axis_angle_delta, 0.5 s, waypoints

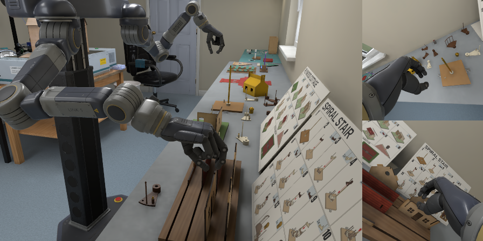R 647 -348 129, 41 12 -91, 86 28 42, 14, tips 15 32 124, 24 61 125, 7 61 125, -10 40 66, -22 39 59. L 359 520 282, 2 -1 -100, -87 -49 -1, 18, tips 15 -30 125, 23 -63 125, 6 -63 125, -10 -40 66, -21 -39 60. Base. Camera 817 -878 438, -40 85 -35, 91 42 0

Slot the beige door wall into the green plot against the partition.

right position: 1.0 -2.9 -1.0; rotation: 0.18 -0.11 -0.98 6.9; gripper: 1.4; thumb: 0.0 0.0 0.0; index: -0.1 0.0 0.0; middle: 0.0 0.0 0.0; ring: 0.0 0.0 0.0; little: 0.0 0.0 0.0
left position: 0.0 0.0 0.0; gripper: 1.8; thumb: 0.0 0.0 0.0; index: 0.0 0.0 0.0; middle: 0.0 0.0 0.0; ring: 0.0 0.0 0.0; little: 0.0 0.0 0.0
